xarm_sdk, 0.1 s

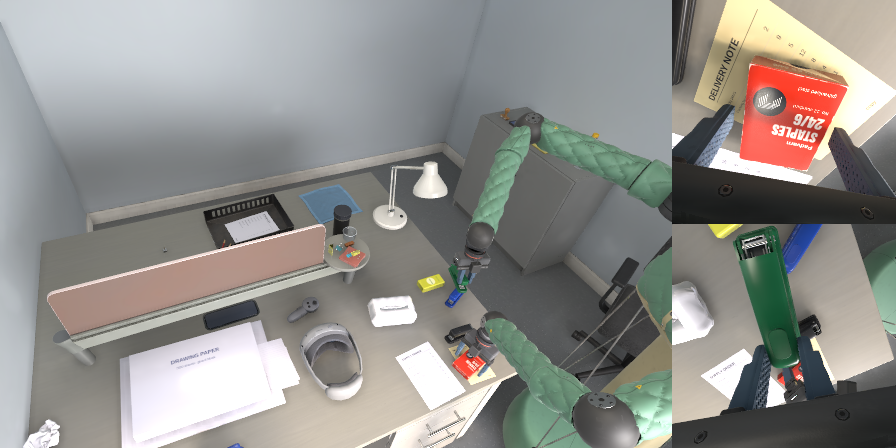R 691 -186 218, -2 8 -100, -98 -17 0, 27. L 657 27 22, 14 12 -98, -66 75 0, 90. Base. Camera 1188 807 1345, -1 -74 -68, -100 -5 7
right.set_servo_cartesian([691.4, -186.5, 217.5, 179.9, 4.8, -80.0])
right.set_gripper_position(207)
left.set_servo_cartesian([656.5, 26.6, 22.0, -179.7, 10.4, -138.3])
left.set_gripper_position(697)
base.move(0.0, 0.0, 0.0)

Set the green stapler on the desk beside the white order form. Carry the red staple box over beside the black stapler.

right.set_servo_cartesian([691.1, -186.6, 217.8, 179.9, 4.7, -80.0])
right.set_gripper_position(136)
left.set_servo_cartesian([656.1, 26.8, 22.2, -179.9, 10.4, -138.3])
left.set_gripper_position(696)
base.move(0.0, 0.1, 0.0)
